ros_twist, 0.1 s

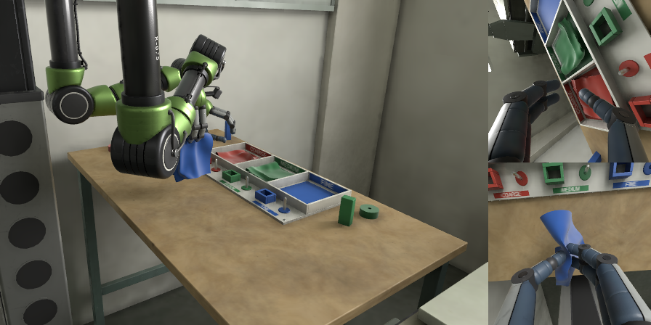R 328 44 177, 0 -2 -100, 2 -100 2, 0, tips 0 -13 145, 12 3 146, -12 4 146. L 515 155 128, 65 -42 -63, -43 49 -76, 28, tips 0 23 146, 12 -22 146, -12 -22 147. Base. Camera -203 -893 513, 56 75 -35, 81 -59 4

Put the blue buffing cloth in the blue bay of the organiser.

right_twist: {linear: {x: 0.278, y: 0.071, z: 0.006}, angular: {x: 0.05, y: -0.02, z: -0.09}}
right_gripper: {position: 0.000}
right_thumb: {thumb_x: 0.000, thumb_y: 0.000, thumb_z: 0.000}
right_index: {index_x: 0.000, index_y: 0.000, index_z: 0.000}
right_middle: {middle_x: 0.000, middle_y: 0.000, middle_z: 0.000}
left_twist: {linear: {x: 0.116, y: 0.105, z: 0.000}, angular: {x: -0.56, y: 0.31, z: 1.11}}
left_gripper: {position: 0.028}
left_thumb: {thumb_x: 0.000, thumb_y: 0.000, thumb_z: 0.000}
left_index: {index_x: 0.000, index_y: 0.000, index_z: 0.000}
left_middle: {middle_x: 0.000, middle_y: 0.000, middle_z: 0.000}
cmd_vel: {linear: {x: 0.000, y: 0.000}, angular: {z: 0.00}}
